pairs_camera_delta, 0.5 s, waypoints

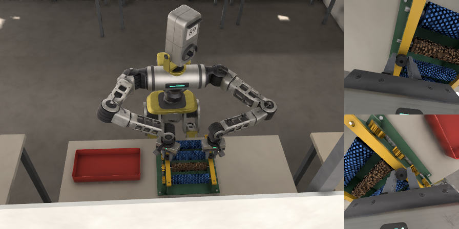R -23 215 1713, -3 66 75, -90 -35 27, 27. L 196 211 1727, -4 66 75, -99 6 -10, 28. Base. Camera 2346, 3 -66 -75

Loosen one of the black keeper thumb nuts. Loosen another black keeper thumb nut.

R: position x=-1 y=-2 z=-1 rotation rx=+2.1 ry=-42.4 rz=-48.3 grip=-27 | L: position x=+1 y=-3 z=-1 rotation rx=+2.2 ry=-42.6 rz=-48.3 grip=-28 | base forward=+0 left=+0 turn_left=+0.0
